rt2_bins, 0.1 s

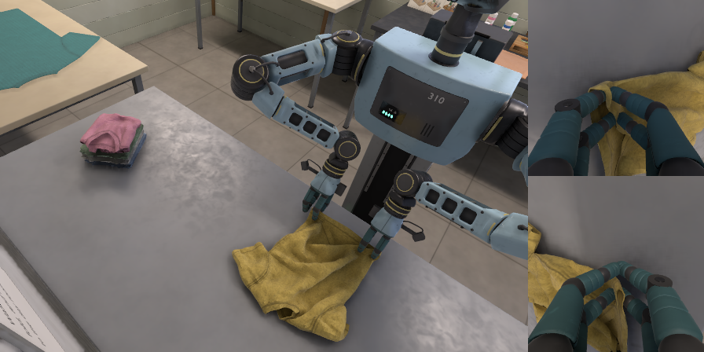R 324 -91 28, 44 0 -90, -90 -1 -44, 0, tips 19 -1 129, 19 6 133, -19 5 133, -19 -7 131. L 325 96 27, 44 0 -90, 90 0 44, 0, tips 19 -2 128, 19 -11 133, -19 -4 131, -19 7 130. Base. Camera 883 108 787, -56 -38 -74, -64 77 9

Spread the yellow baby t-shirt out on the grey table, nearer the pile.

0 128 128 129 129 132 128 255 128 128 128 128 128 128 128 128 128 128 128 128 127 128 129 128 132 128 255 128 128 128 128 128 128 128 128 128 128 128 128 128 128 128
